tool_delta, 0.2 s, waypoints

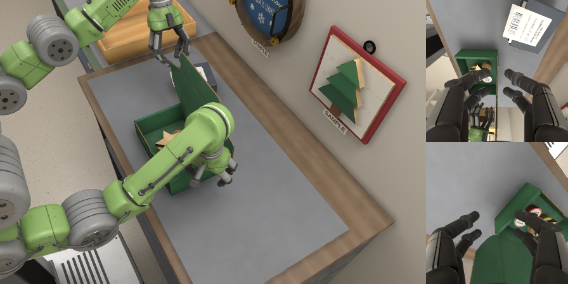R 15 767 485, 2 98 21, -93 -6 37, 59, tips 19 -37 146, 18 38 146, -18 38 147, -18 -38 146. L -95 665 803, 15 95 -27, 87 0 50, 23, tips 18 20 147, 18 -20 147, -18 -20 147, -18 20 147. Base. Camera 904, 2 80 60, 100 -3 0

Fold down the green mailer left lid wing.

R490459483492499473500t500500500i500500500m500500500r500500500 L500500500500500500501t500500500i500500500m500500500r500500500 B500500500
